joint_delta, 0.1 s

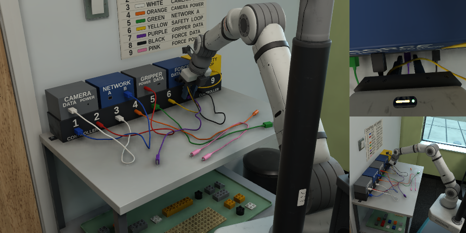R joints -2 36 82 13 40 -29, 757 55 40, 39 16 -91, 38 -92 0, 28. Torso joints 287. Camera -542 491 574, 87 -26 -42, -29 -96 -2

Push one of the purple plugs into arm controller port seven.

R501493502499505500501
